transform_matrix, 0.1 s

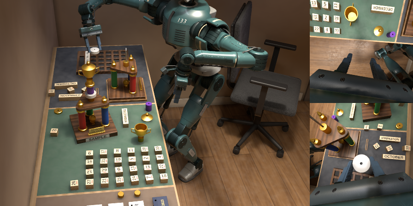R 455 -239 202, 10 48 -87, 98 -21 0, 49. L 391 337 206, 11 -9 -99, -65 -76 -1, 54. Base. Camera 1368 1315 1202, -52 -60 -60, -77 63 4
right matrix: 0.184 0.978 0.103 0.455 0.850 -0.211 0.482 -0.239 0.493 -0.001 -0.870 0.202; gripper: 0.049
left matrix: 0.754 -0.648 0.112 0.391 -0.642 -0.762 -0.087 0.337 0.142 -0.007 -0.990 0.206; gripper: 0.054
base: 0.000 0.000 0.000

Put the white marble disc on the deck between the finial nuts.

right matrix: 0.064 0.997 0.035 0.435 0.868 -0.072 0.492 -0.198 0.493 -0.001 -0.870 0.234; gripper: 0.039
left matrix: 0.754 -0.648 0.113 0.391 -0.642 -0.762 -0.087 0.337 0.143 -0.006 -0.990 0.206
